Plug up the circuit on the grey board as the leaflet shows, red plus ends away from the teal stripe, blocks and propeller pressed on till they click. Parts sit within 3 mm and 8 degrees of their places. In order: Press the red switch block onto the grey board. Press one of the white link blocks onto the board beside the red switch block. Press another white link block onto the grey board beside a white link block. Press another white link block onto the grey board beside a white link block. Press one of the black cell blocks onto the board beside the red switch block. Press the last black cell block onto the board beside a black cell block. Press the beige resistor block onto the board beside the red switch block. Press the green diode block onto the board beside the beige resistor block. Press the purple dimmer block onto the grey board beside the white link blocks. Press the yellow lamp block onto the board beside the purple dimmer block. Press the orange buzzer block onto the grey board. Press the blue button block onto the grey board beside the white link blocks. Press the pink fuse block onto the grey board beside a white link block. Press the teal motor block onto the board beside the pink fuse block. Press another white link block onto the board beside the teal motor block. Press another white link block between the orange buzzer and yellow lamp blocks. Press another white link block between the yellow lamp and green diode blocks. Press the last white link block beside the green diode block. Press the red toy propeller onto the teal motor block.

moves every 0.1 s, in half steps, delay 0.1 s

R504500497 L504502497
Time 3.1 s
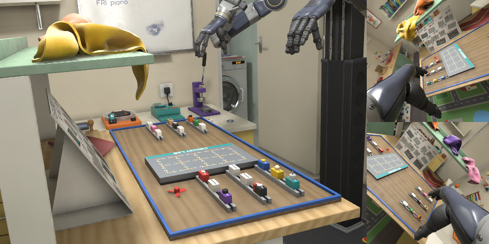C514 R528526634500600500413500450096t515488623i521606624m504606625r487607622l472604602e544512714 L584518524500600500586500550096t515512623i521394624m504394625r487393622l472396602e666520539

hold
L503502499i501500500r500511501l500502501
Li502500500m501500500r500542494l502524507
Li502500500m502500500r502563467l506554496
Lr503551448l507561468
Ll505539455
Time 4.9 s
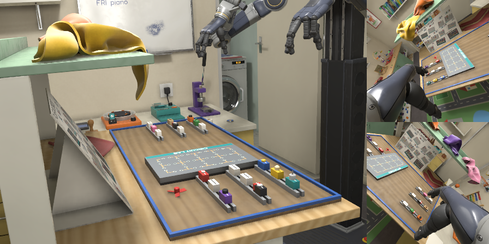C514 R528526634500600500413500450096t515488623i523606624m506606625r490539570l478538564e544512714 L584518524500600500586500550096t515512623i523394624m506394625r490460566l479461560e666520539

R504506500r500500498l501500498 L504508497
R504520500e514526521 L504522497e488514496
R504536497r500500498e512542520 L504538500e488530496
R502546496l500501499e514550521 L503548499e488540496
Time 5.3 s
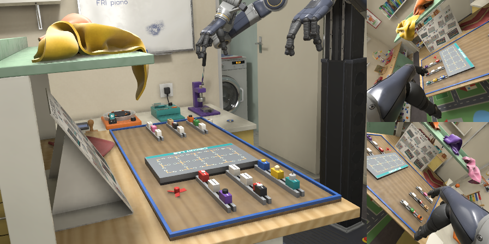C514 R528528634500600500414500450096t515488623i523606624m506606625r490539568l479538562e545513714 L584520524500600500586500550096t515512623i523394624m506394625r490460566l479461560e666522540

R502546496r500501499e514550521 L502548496e488538496
R503542499r500501499l500501499e512548520 L504544497e488536493
R504530500e507540517 L504532500e486528488
R505514498e505524516 Le484510487
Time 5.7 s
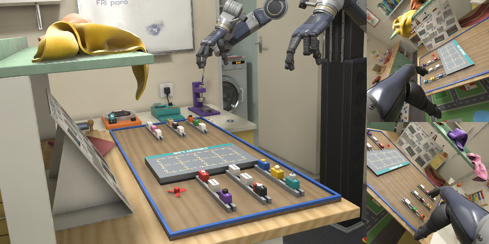C514 R528539634500600500414500450096t515488623i523606624m506606625r490540567l479539560e545525714 L584531524500600500586500551096t515512623i523394624m506394625r490460566l479461560e666533540

R504502497
hold
hold
hold
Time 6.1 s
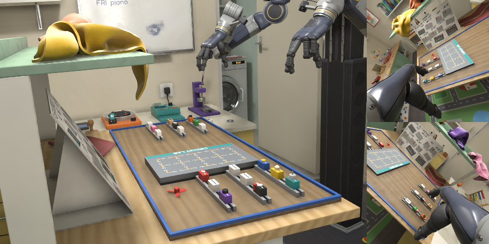C514 R528539634500600500414500450096t515488623i523606624m506606625r490540567l479539560e544525714 L584532524500600500586500550096t515512623i523394624m506394625r490460566l479461560e666534539

hold
B503504498
B509511495
B516520492
L501508489 B523528489
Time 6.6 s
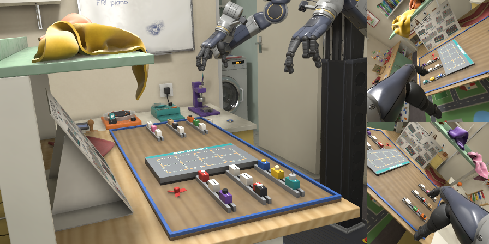C514 R528539634500600499413499451096t515488623i523606624m506606625r490540567l479539560e544525712 L583531523500600499587501550096t515512623i523394624m506394625r490460566l479461560e665534537

B528536488
B533542485
B537545481
B541549478
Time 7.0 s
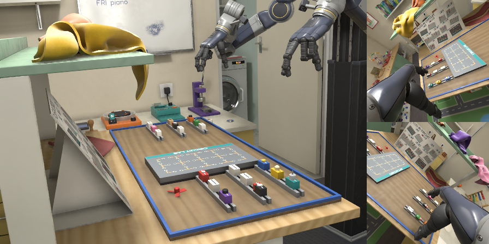C514 R525539618499600500411499454096t515488623i523606624m506606625r490540567l479539560e544525699 L576532505499600500588501547096t515512623i523394624m506394625r490460566l479461560e657533518

B543550478
B543550478
B542550478
B541549479
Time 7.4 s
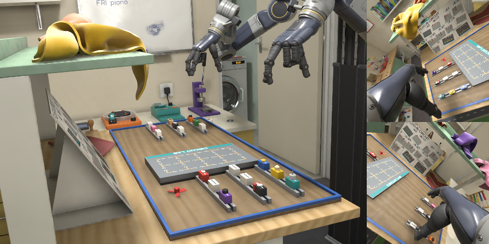C514 R516539597500600500408500460096t515488623i523606624m506606625r490540567l479539560e543526674 L558532480500600500592500540096t515512623i523394624m506394625r490460566l479461560e638533483

B540547480
B537543482
B533538484
B527533486
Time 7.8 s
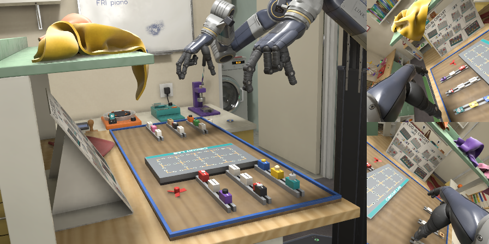C514 R507539578500600500406500466096t515488623i523606624m506606625r490540567l479539560e539526655 L543532459500600500594500534096t515512623i523394624m506394625r490460566l479461560e624533459

B521526489
B515519492
B509511496
hold
